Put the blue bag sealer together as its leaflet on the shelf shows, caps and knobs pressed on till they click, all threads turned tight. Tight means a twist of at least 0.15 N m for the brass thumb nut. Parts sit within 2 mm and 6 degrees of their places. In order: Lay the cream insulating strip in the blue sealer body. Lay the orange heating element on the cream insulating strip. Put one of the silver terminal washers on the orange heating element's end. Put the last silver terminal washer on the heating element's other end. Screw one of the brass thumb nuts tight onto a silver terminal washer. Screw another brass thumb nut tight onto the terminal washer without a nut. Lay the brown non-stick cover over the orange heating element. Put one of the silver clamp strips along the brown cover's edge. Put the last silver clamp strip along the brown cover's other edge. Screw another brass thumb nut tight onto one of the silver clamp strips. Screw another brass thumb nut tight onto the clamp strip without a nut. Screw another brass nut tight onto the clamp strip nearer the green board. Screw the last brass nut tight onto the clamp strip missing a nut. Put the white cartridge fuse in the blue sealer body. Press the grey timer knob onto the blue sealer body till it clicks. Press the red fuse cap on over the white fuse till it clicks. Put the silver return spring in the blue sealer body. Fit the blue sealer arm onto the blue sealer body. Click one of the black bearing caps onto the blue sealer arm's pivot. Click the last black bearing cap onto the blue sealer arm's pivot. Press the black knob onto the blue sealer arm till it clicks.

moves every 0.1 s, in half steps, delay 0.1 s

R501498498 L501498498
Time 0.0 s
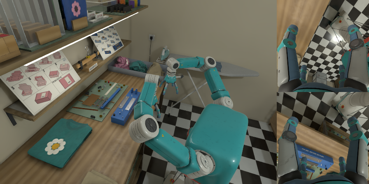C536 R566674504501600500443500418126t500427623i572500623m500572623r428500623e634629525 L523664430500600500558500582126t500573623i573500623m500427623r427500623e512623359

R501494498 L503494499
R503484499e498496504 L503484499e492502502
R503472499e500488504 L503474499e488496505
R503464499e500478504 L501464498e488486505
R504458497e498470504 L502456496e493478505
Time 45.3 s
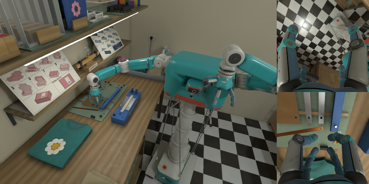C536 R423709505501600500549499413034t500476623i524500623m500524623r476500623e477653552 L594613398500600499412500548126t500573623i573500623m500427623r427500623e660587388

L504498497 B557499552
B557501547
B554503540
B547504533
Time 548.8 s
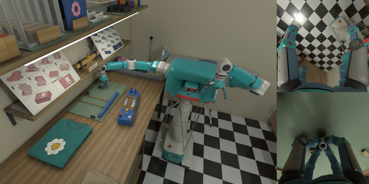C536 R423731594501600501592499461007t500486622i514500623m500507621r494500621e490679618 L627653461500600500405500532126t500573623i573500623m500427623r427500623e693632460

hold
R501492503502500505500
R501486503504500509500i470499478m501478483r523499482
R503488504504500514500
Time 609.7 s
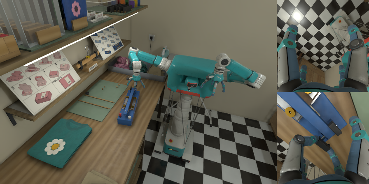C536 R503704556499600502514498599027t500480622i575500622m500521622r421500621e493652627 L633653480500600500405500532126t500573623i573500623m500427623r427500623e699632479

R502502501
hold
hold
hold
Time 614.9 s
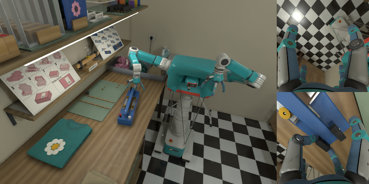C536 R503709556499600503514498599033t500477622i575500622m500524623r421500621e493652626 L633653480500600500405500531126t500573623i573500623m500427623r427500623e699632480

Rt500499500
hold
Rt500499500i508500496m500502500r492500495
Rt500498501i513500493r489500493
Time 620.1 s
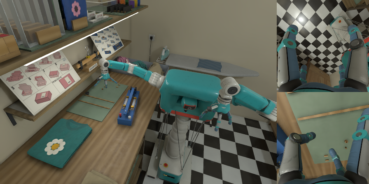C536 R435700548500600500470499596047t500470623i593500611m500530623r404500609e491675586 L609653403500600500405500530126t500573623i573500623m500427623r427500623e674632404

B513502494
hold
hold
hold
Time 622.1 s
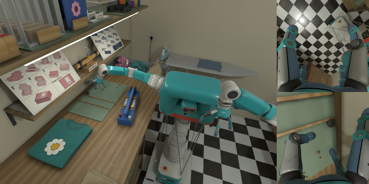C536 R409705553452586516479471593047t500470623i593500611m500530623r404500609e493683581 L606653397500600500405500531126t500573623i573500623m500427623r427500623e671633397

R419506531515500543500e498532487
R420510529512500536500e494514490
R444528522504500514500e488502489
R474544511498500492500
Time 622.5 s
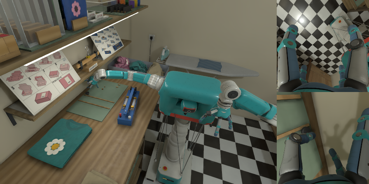C536 R391706559428565524491456589047t500470623i593500611m500530623r404500609e492690578 L606653397500600500405500531126t500573623i573500623m500427623r427500623e671632397

R491538504495500484500
R499524502496500486500
hold
R502500501
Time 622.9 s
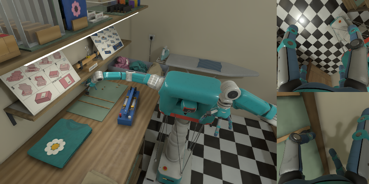C536 R388714560434571523487459590047t500470623i593500611m500530623r404500609e489689576 L606653397500600500405500531126t500573623i573500623m500427623r427500623e671632397

R502498501498500499500
hold
hold
R499502502
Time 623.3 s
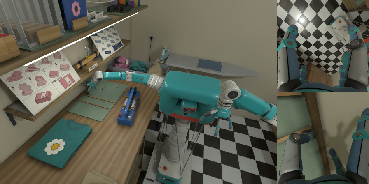C536 R388715560434572522487460591047t500470623i593500611m500530623r404500609e489689576 L606653397500600500405500531126t500573623i573500623m500427623r427500623e671632397

R500506500499500497500
R499510497499500493500
R497510496497500489500
R497512496495500488500
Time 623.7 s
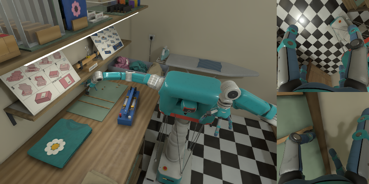C536 R388716560436574522486460591047t500470623i593500611m500530623r404500609e488689575 L606653397500600500405500531126t500573623i573500623m500427623r427500623e671632397

R499516497494500485500
R499528497490500472500
R496538498487500461500
R496532498486500463500
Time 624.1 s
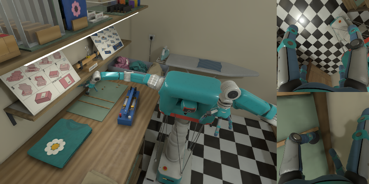C536 R388721559448583518480467592047t500470623i593500611m500530623r404500609e484687572 L606653397500600500405500531126t500573623i573500623m500427623r427500623e671632397

R500524500488500468500
R499516502490500472500
R499512502492500477500
R500506500495500484500
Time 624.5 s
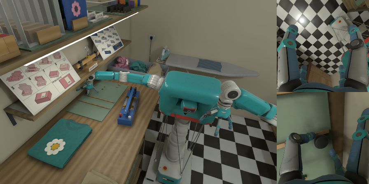C536 R388727559468594511474480595047t500470623i593500611m500530623r404500609e475683562 L606653397500600500405500531126t500573623i573500623m500427623r427500623e671632397

R502502501497500489500
hold
R499500502499500497500
hold
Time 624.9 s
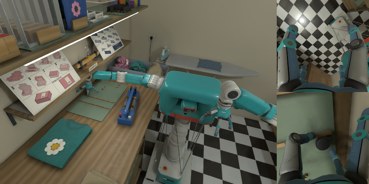C536 R388729558479597507472487595047t500470623i593500611m500530623r404500609e471681557 L606653397500600500405500531126t500573623i573500623m500427623r427500623e671632397

R500498500
hold
R499500502499500497500
R497500501498500492500t500504500i503500497m500495500
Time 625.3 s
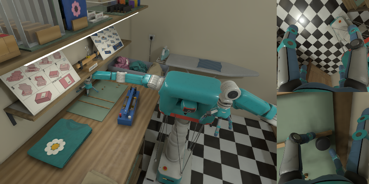C536 R388729559480598507472487595047t500470623i593500611m500530623r404500609e471681556 L606653397500600500405500531126t500573623i573500623m500427623r427500623e671632397

Rt500505500m500494500
R500498500t500505500
Rt500505500m500494500
Rt500505500m500494500
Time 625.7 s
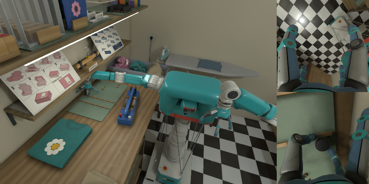C536 R387729558483598506472489595038t500474623i593500611m500526624r404500609e469679553 L606653397500600500405500531126t500573623i573500623m500427623r427500623e671632397

Rt500505500m500494500
Rt500501500m500498499
Rt500504498i503500497m500493497
Rt500507496i501500499m500488494r502500502
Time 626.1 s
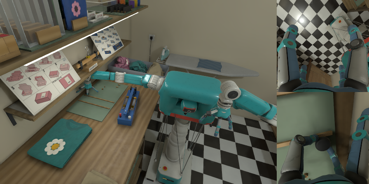C536 R387729558483598506472489595032t500477624i593500612m500523624r404500609e469679553 L606653397500600500405500531126t500573623i573500623m500427623r427500623e671632397

Rt500510495i497500502m500485493r506500505
Rt500509496i496500503m500486494r507500506
Ri496500503r506500505
Ri498500502r506500504
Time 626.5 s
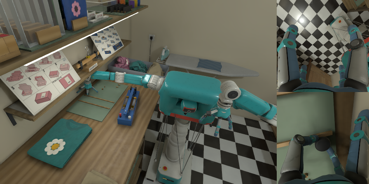C536 R387729559483598506472489595029t500478623i588500615m500521623r408500613e469679553 L606653397500600500405500531126t500573623i573500623m500427623r427500623e671632397

Rm500487495
hold
Ri499500500r505500503
R500496500502500505500i499500501r506500503
R503492499503500511500i497500502r506500503
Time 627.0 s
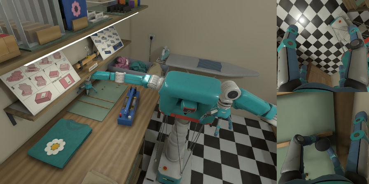C536 R387729559483598506472489595029t500478623i585500617m500521623r415500617e469679553 L606653397500600500405500531126t500573623i573500623m500427623r427500623e671632397

R504490500506502515500i496500502r505500502
R504488500505500516500i499500501r505500502e529520539
R504490500505500516500i499500500
R507490499503500515500i499500500
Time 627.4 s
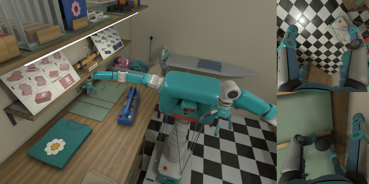C536 R388728558475596510473484595029t500478623i582500619m500521623r422500620e474683561 L606653397500600500405500531126t500573623i573500623m500427623r427500623e671632397

R518488501504500514500i501500499
R532488504503500511500
R554492509502500505500
R568496513
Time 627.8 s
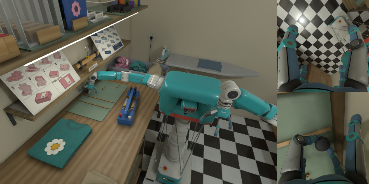C536 R391726558464592513475477594029t500478623i579500621m500521623r424500621e481685569 L606653397500600500405500531126t500573623i573500623m500427623r427500623e671632397

R558500511499500497500
R539502508497500494500
R516506504497500489500
R503506504496500486500
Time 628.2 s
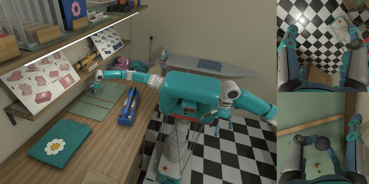C536 R404726561465593512475479594029t500478623i580500621m500521623r424500621e490687578 L606653397500600500405500531126t500573623i573500623m500427623r427500623e671632397

R497504501496500486500
R497506501495500488500
R497504501495500488500
R496504503497500489500
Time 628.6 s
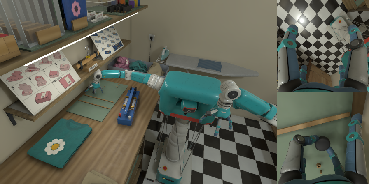C536 R404728561474596509473484595029t500478623i580500621m500521623r424500621e487686576 L606653397500600500405500531126t500573623i573500623m500427623r427500623e671632397

R497502501497500489500
R497500501496500491500
hold
hold
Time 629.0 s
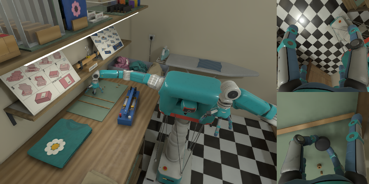C536 R403729561482598506472489595029t500478623i580500620m500521623r424500621e484685573 L606653397500600500405500531126t500573623i573500623m500427623r427500623e671632397

R502498501
hold
hold
hold
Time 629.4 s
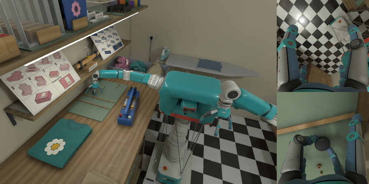C536 R403729561482598506472489595029t500478623i580500620m500521623r424500621e484684572 L606653397500600500405500531126t500573623i573500623m500427623r427500623e671632397

R502500501
R502506501501500498500
R499508502
R500498500500500500500
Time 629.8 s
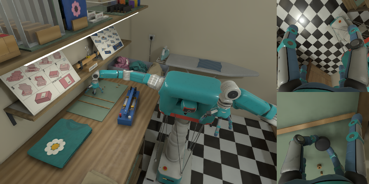C536 R403730561483598506472489595029t500478622i580500620m500521623r424500621e484685572 L606653397500600500405500531126t500573623i573500623m500427623r427500623e671632397

hold
hold
hold
hold
